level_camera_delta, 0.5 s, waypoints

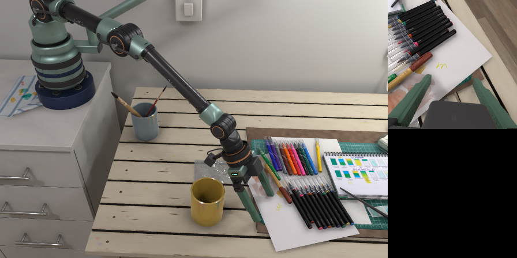R 173 688 505, 45 84 -30, -51 -3 -86, 80. Camera 1462, 0 66 75, 100 0 0

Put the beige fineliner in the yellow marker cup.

R493504493499500501500
